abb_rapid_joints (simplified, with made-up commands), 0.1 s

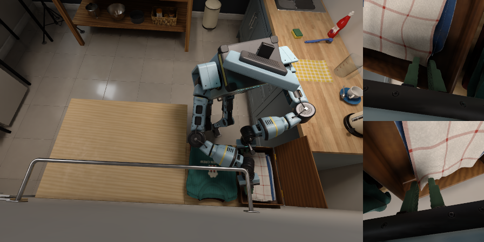R joints 88 26 -68 82 35 -66 -111, 697 -144 61, 65 7 -76, 16 96 22, 20. L joints 118 -3 -109 92 74 -81 81, 464 -60 43, 32 14 -94, -27 -94 -23, 18. Torso joints 421. Base. Camera 609 -578 1131, -39 14 -91, 27 96 4
T_ROB_R: MoveAbsJ [88.4,26.2,-68.0,81.7,35.2,-66.3,-111.0], v10, fine, tool0;
T_ROB_R: g_MoveTo 19.8;
T_ROB_L: MoveAbsJ [117.7,-3.5,-109.0,91.7,74.1,-81.1,81.1], v10, fine, tool0;
T_ROB_L: g_MoveTo 17.7;
Set_torso [420.6];
Set_base [0.0,0.0,0.0];

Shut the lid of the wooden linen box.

T_ROB_R: MoveAbsJ [88.7,26.4,-67.9,82.2,35.5,-66.8,-111.0], v20, fine, tool0;
T_ROB_L: MoveAbsJ [117.9,-3.5,-108.7,91.8,74.4,-81.3,81.1], v20, fine, tool0;
Set_base [-0.1,0.0,0.0];
